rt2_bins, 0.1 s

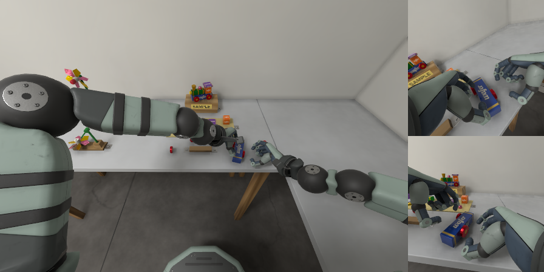R 455 -172 29, 28 72 -64, 95 -28 11, 23, tips 14 14 91, 13 64 92, 5 37 62, -8 34 55. L 470 -118 51, -14 -47 -87, -96 28 1, 25, tips 13 -14 90, 13 -65 91, 6 -37 63, -8 -34 55. Base. Head 0 47. Camera 133 -2 473, 68 0 -73, 0 -100 0

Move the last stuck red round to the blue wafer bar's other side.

0 128 128 128 128 128 128 179 128 128 128 128 128 128 128 128 128 128 128 128 128 128 128 128 128 128 176 128 128 128 128 128 128 128 128 128 128 128 128 128 128 128 128 128
